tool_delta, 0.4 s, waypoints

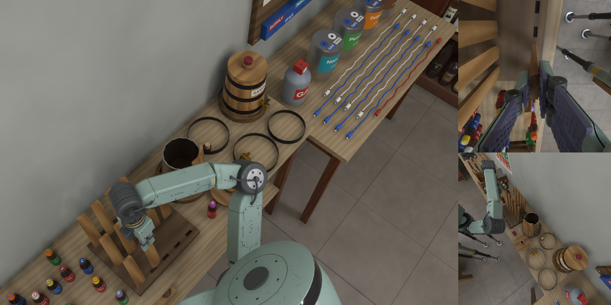R -174 1291 443, 10 99 -8, 80 -13 -58, 10. Base. Camera 1496, 5 86 50, 100 -6 0

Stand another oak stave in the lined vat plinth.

R634500492501508451490 B500500500
